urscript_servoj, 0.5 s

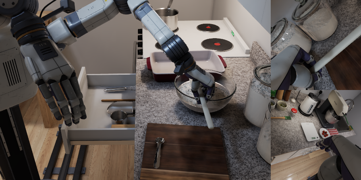R joints 122 11 -87 66 -95 90 -126, 625 -11 550, 0 0 -100, 100 0 0, 96, tips 15 -12 123, 21 106 124, 4 106 125, -13 107 122, -28 104 102. L joints -40 125 22 88 81 -51 70, 603 514 290, 0 1 -100, -77 -64 0, 0, tips 15 -42 124, 21 -53 125, 4 -52 124, -12 -48 122, -28 -51 109. Torso joints 711. Base. Camera 1110 -230 908, -64 55 -54, 66 75 -2
servoj([2.1342, 0.2005, -1.5249, 1.1436, -1.6573, 1.5642, -2.2005]) # right
rq_move(0) # right
set_thumb([0.015, -0.012, 0.123]) # right
set_index([0.021, 0.106, 0.124]) # right
set_middle([0.004, 0.106, 0.125]) # right
set_ring([-0.013, 0.107, 0.122]) # right
set_little([-0.028, 0.104, 0.102]) # right
servoj([-0.6952, 2.1757, 0.3865, 1.5354, 1.4202, -0.8965, 1.2173]) # left
rq_move(255) # left
set_thumb([0.015, -0.042, 0.124]) # left
set_index([0.021, -0.053, 0.125]) # left
set_middle([0.004, -0.052, 0.124]) # left
set_ring([-0.012, -0.048, 0.122]) # left
set_little([-0.028, -0.051, 0.109]) # left
set_torso([0.711])
set_base([0.000, 0.000, 0.0000])

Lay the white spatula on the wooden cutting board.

servoj([2.1341, 0.2013, -1.5244, 1.1446, -1.6569, 1.5640, -2.1998]) # right
servoj([-0.9452, 2.3955, 0.4977, 1.4705, 1.4082, -0.7948, 1.4607]) # left
set_thumb([0.016, -0.050, 0.121]) # left
set_index([0.021, -0.046, 0.122]) # left
set_middle([0.004, -0.053, 0.124]) # left
set_little([-0.028, -0.050, 0.109]) # left
set_base([0.000, 0.000, -0.0001])
